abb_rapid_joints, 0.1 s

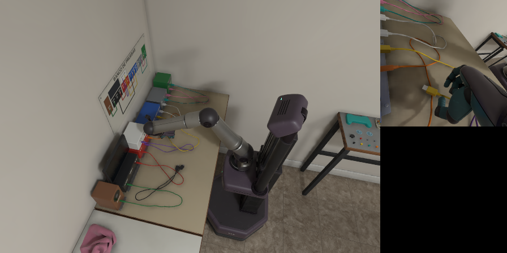R joints -7 38 -3 77 153 -90 -31, 544 -67 26, 10 -11 -99, -72 -70 0, 13, tips 17 27 106, 17 67 108, 7 43 74, -10 40 66, -21 39 59. Torso joints 510. Base. Camera 195 763 1220, 15 -61 -78, -97 -23 0
MoveAbsJ [-6.5,38.5,-2.8,76.9,153.0,-90.2,-31.1], vmax, fine, tool0;
g_MoveTo 12.9;
Set_thumb [17.4,27.3,106.4];
Set_index [17.2,66.9,108.0];
Set_middle [6.6,43.4,74.1];
Set_ring [-10.2,39.9,66.1];
Set_little [-21.3,39.1,59.5];
Set_torso [509.9];
Set_base [0.0,0.0,0.0];

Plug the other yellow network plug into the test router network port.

MoveAbsJ [-7.8,40.8,-5.2,77.4,150.9,-85.8,-29.4], vmax, fine, tool0;
g_MoveTo 13.2;
Set_thumb [17.2,27.5,106.7];
Set_index [17.4,66.3,108.0];
Set_middle [6.6,43.5,73.5];
Set_ring [-10.2,40.2,65.6];
Set_little [-21.4,39.6,59.1];
Set_base [-0.2,0.1,0.0];
